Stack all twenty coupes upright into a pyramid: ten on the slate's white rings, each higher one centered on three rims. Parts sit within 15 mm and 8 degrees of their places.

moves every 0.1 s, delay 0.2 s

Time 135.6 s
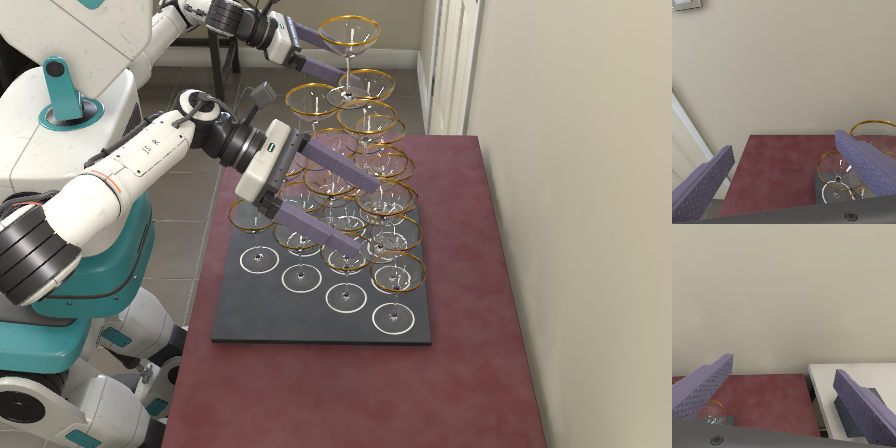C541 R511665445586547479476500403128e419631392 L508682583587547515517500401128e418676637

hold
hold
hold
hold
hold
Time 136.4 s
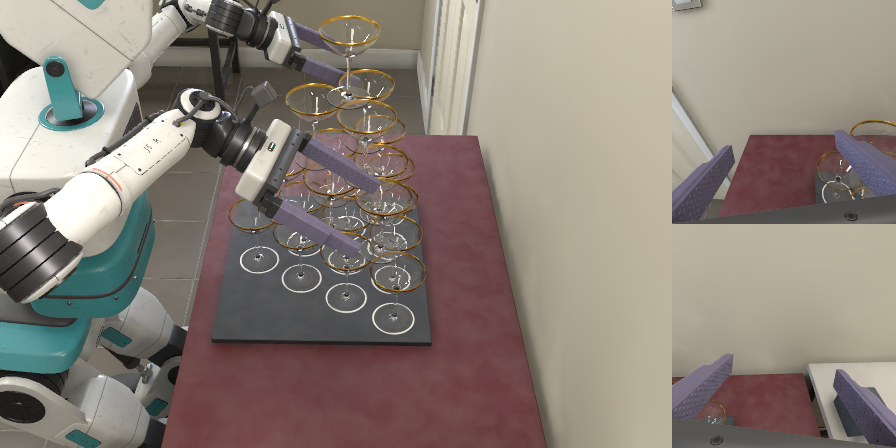C541 R511665445586547479476500403128e420631392 L508682583587547515517500401128e418676637

done
